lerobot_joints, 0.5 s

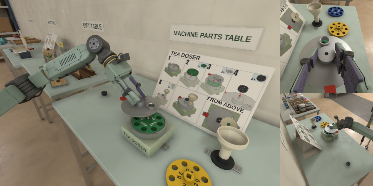R joints -52 87 65 97 60 73 37, 754 -130 167, 10 -78 -62, -99 -11 -1, 39. Torso joints 601. Camera 454 -448 425, 61 63 -49, 71 -70 -1
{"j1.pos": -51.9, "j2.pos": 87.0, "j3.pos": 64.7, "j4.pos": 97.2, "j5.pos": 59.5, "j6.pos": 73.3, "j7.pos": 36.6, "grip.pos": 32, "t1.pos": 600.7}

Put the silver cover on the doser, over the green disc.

{"j1.pos": -43.8, "j2.pos": 85.8, "j3.pos": 65.4, "j4.pos": 89.1, "j5.pos": 57.1, "j6.pos": 78.7, "j7.pos": 47.0, "grip.pos": 22, "t1.pos": 600.8}
